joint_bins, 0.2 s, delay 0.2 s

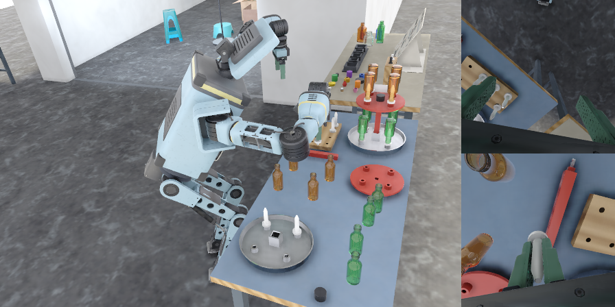R joints 124 47 -77 111 95 -102 68, 488 -219 130, 1 0 -100, 7 100 0, 13. L joints 157 37 -86 109 -57 102 -103, 408 142 292, 0 0 -100, 0 100 0, 110. Torso joints 307. Base. Camera 69 -1599 995, 3 84 -54, 99 -10 -11

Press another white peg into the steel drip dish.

125 159 134 145 133 126 130 0 128 128 128 128 128 128 128 255 128 128 128 128
